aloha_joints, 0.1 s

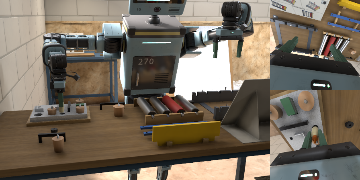R joints 77 94 -69 108 89 -79 -76, 352 -539 942, 0 0 -100, 100 0 0, 23. L joints 131 42 -90 90 107 -105 50, 500 244 1185, 0 1 -100, 0 -100 -1, 110. Torso joints 464. Base. Camera 1656 -442 1363, -94 20 -27, 20 98 1
[2.293, 0.728, -1.565, 1.569, 1.864, -1.841, 0.880, 1.00, 1.340, 1.639, -1.197, 1.883, 1.550, -1.384, -1.320, 0.21, 0.464, 0.000, 0.000, 0.000]

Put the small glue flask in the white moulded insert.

[2.292, 0.727, -1.565, 1.569, 1.864, -1.841, 0.880, 1.00, 1.337, 1.634, -1.199, 1.883, 1.546, -1.380, -1.316, 0.15, 0.464, 0.000, 0.000, 0.000]
